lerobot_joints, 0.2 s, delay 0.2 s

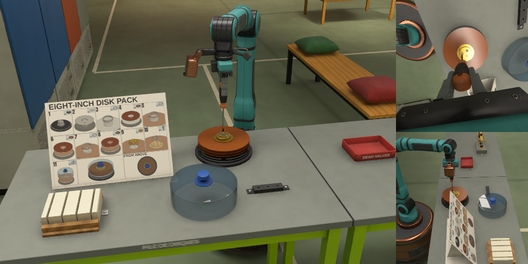R joints 4 -7 91 -1 96 69, 569 -40 254, -1 -1 -100, 96 28 -1, 31. Base. Camera 1937 139 814, -87 -18 -47, -18 98 -3
{"j1.pos": 4.1, "j2.pos": -7.3, "j3.pos": 91.2, "j4.pos": -0.8, "j5.pos": 96.4, "j6.pos": 69.5, "grip.pos": 28, "forward.pos": 0.0, "left.pos": 0.0, "turn_left.pos": 0.0}

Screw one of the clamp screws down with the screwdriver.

{"j1.pos": 4.4, "j2.pos": -7.6, "j3.pos": 91.4, "j4.pos": -0.3, "j5.pos": 95.8, "j6.pos": 9.1, "grip.pos": 19, "forward.pos": -0.1, "left.pos": 0.0, "turn_left.pos": 0.0}
